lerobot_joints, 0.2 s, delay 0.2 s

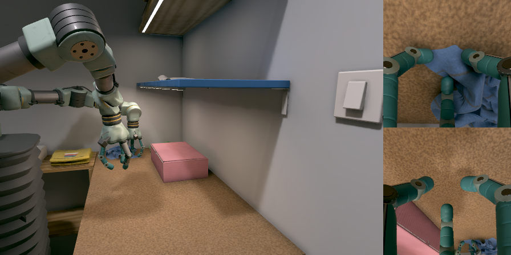R joints 120 19 -127 112 -93 58 127, 469 -54 116, 13 11 -99, -50 86 3, 39, tips 0 -28 147, 24 14 146, -24 14 146. L joints 92 40 -112 57 -102 87 -164, 607 385 15, -1 0 -100, -90 -44 1, 41, tips 0 28 147, 24 -14 146, -25 -14 147. Torso joints 289. Base. Camera 355 -887 385, 42 89 -17, 90 -43 1
{"right_j1.pos": 119.6, "right_j2.pos": 18.5, "right_j3.pos": -126.9, "right_j4.pos": 111.7, "right_j5.pos": -93.2, "right_j6.pos": 57.7, "right_j7.pos": 127.2, "right_grip.pos": 28, "right_thumb_x.pos": 0.0, "right_thumb_y.pos": -27.7, "right_thumb_z.pos": 146.6, "right_index_x.pos": 24.0, "right_index_y.pos": 13.7, "right_index_z.pos": 146.3, "right_middle_x.pos": -24.2, "right_middle_y.pos": 13.6, "right_middle_z.pos": 146.4, "left_j1.pos": 91.7, "left_j2.pos": 39.6, "left_j3.pos": -112.5, "left_j4.pos": 57.4, "left_j5.pos": -102.4, "left_j6.pos": 87.1, "left_j7.pos": -163.9, "left_grip.pos": 29, "left_thumb_x.pos": 0.0, "left_thumb_y.pos": 28.4, "left_thumb_z.pos": 146.5, "left_index_x.pos": 24.4, "left_index_y.pos": -13.7, "left_index_z.pos": 146.2, "left_middle_x.pos": -24.8, "left_middle_y.pos": -13.9, "left_middle_z.pos": 146.5, "t1.pos": 288.8, "forward.pos": 0.0, "left.pos": 0.0, "turn_left.pos": 0.0}

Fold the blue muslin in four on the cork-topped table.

{"right_j1.pos": 119.5, "right_j2.pos": 18.5, "right_j3.pos": -126.9, "right_j4.pos": 111.4, "right_j5.pos": -93.1, "right_j6.pos": 57.8, "right_j7.pos": 126.9, "right_grip.pos": 27, "right_thumb_x.pos": 0.0, "right_thumb_y.pos": -27.3, "right_thumb_z.pos": 146.5, "right_index_x.pos": 24.2, "right_index_y.pos": 13.6, "right_index_z.pos": 146.2, "right_middle_x.pos": -24.3, "right_middle_y.pos": 13.5, "right_middle_z.pos": 146.3, "left_j1.pos": 90.9, "left_j2.pos": 39.2, "left_j3.pos": -112.3, "left_j4.pos": 56.6, "left_j5.pos": -102.2, "left_j6.pos": 86.6, "left_j7.pos": -164.0, "left_grip.pos": 28, "left_thumb_x.pos": 0.0, "left_thumb_y.pos": 26.9, "left_thumb_z.pos": 146.0, "left_index_x.pos": 23.3, "left_index_y.pos": -13.7, "left_index_z.pos": 146.0, "left_middle_x.pos": -22.8, "left_middle_y.pos": -13.6, "left_middle_z.pos": 146.0, "t1.pos": 288.6, "forward.pos": -0.2, "left.pos": 0.0, "turn_left.pos": 0.0}
